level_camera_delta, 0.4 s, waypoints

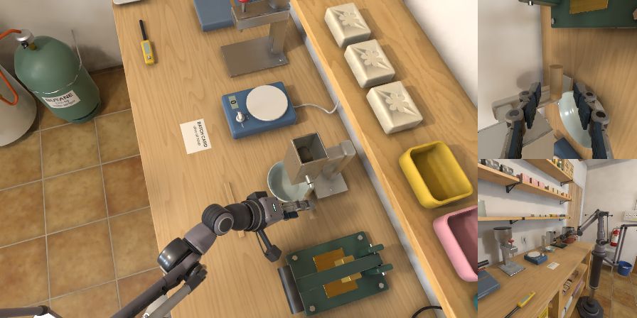R 148 750 191, 78 58 23, -56 81 -16, 46. Camera 867, 1 92 40, 100 -1 0

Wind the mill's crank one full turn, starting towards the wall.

R531521512500500500496
